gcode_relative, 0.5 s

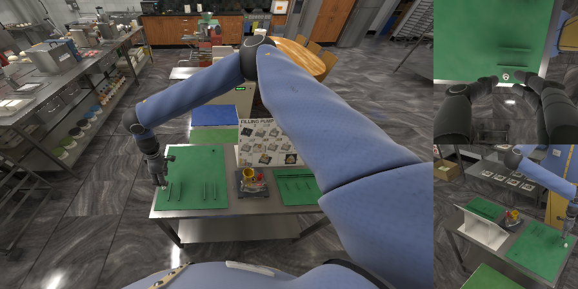R 555 249 125, -1 -1 -100, -100 0 1, 28, tips 0 -26 177, 15 25 178, -15 25 178. Base. Camera 138 -3 807, 68 -2 -73, -3 -100 0

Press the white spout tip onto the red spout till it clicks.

G91 G1 X-0.5 Y25.0 Z-48.8 A0.0 B-0.1 C-1.2 S28.7
